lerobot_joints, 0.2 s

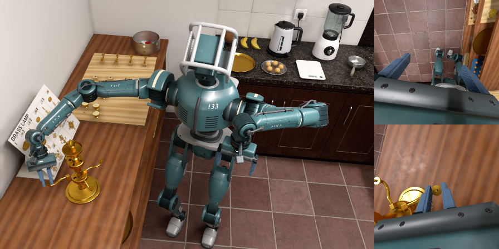R joints 95 65 -113 54 -50 62 -66, 552 -518 175, 36 33 -87, 68 -74 0, 21. L joints 147 47 -120 105 129 -97 50, 382 229 442, 0 0 -100, 0 -100 0, 110. Torso joints 426. Base. Camera 1219 319 1407, -69 -23 -68, -36 93 4
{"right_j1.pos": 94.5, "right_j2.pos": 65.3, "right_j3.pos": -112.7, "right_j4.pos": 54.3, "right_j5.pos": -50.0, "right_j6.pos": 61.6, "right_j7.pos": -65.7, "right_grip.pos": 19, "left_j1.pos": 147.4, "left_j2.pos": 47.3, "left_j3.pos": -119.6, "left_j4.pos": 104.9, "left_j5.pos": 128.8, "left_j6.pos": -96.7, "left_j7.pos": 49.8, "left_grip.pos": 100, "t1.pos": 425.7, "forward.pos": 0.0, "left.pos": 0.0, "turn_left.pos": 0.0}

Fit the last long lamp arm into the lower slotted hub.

{"right_j1.pos": 93.3, "right_j2.pos": 64.7, "right_j3.pos": -111.9, "right_j4.pos": 54.0, "right_j5.pos": -48.9, "right_j6.pos": 61.6, "right_j7.pos": -68.0, "right_grip.pos": 0, "left_j1.pos": 147.4, "left_j2.pos": 47.4, "left_j3.pos": -119.6, "left_j4.pos": 104.9, "left_j5.pos": 128.8, "left_j6.pos": -96.7, "left_j7.pos": 49.8, "left_grip.pos": 100, "t1.pos": 425.8, "forward.pos": -0.2, "left.pos": -0.1, "turn_left.pos": 0.0}
